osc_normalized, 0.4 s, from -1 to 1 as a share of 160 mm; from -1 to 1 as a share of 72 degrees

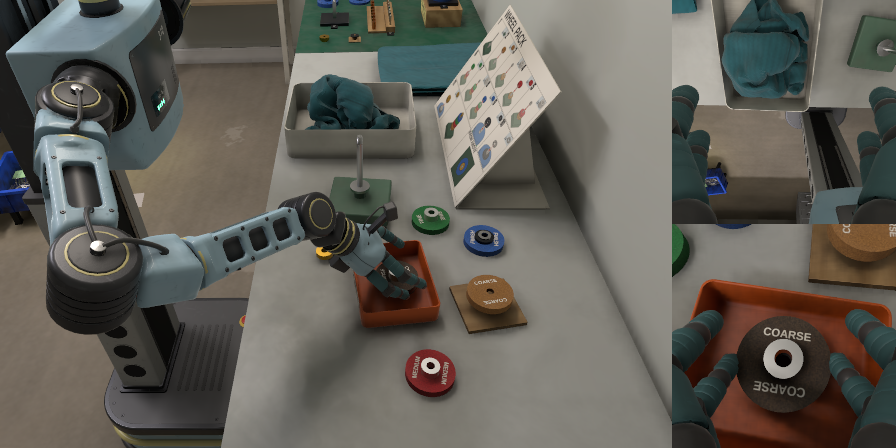R 538 -245 51, 68 20 -71, 28 -96 0, 83, tips 19 -49 131, 19 50 131, -19 41 133, -19 -42 133. L 479 232 397, 0 0 -100, 0 -100 0, 112, tips 19 66 131, 19 -66 131, -19 -66 131, -19 66 131. Base. Camera 456 -877 716, -3 75 -66, 100 1 -3

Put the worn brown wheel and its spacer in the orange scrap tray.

[-0.002, 0.004, -0.055, 0.000, 0.000, 0.000, -0.48, 0.000, 0.000, 0.000, 0.000, 0.000, 0.000, 0.000, 0.000, 0.000, 0.000, 0.000, 0.000, 0.000, 0.000, 0.000, 0.000, 0.000, 0.000, -1.00, 0.000, 0.000, 0.000, 0.000, 0.000, 0.000, 0.000, 0.000, 0.000, 0.000, 0.000, 0.000, 0.000, 0.000, 0.000]
